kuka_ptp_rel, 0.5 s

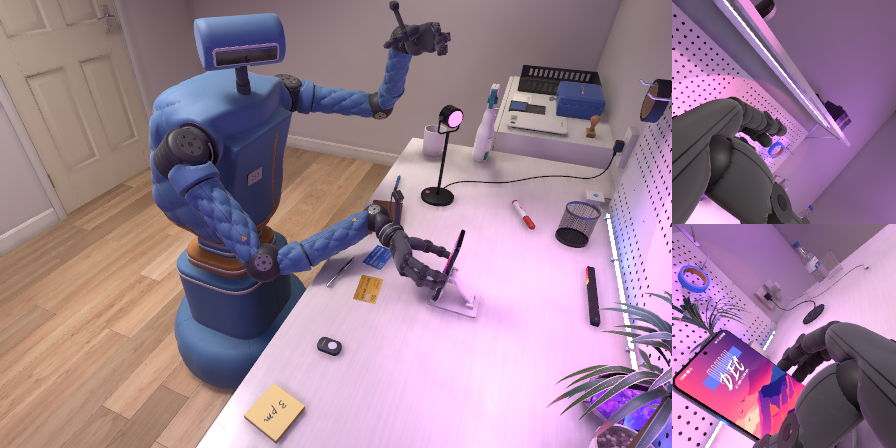R joints 62 14 -51 85 -40 -88 160, 769 -202 90, 99 0 -14, 0 -100 0, 69, tips 17 3 124, 27 89 125, 6 89 125, -14 43 56. L joints 91 30 -27 104 -99 48 -99, 587 62 491, -10 -99 -1, -96 10 -25, 96, tips 17 13 122, 29 -106 124, 6 -107 125, -18 -107 121. Torso joints 157. Camera 826 -905 690, -33 74 -59, 91 40 0

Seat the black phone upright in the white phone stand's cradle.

R: PTP_REL {A1 -0.19, A2 0.01, A3 0.00, A4 0.20, A5 -0.12, A6 -0.10, A7 -0.02}
R: GRIP(71.5)
R: SET_thumb({thumb_x -3.7, thumb_y -37.7, thumb_z 4.1})
R: SET_index({index_x 1.0, index_y 18.8, index_z 0.5})
R: SET_middle({middle_x 0.0, middle_y 18.1, middle_z 2.2})
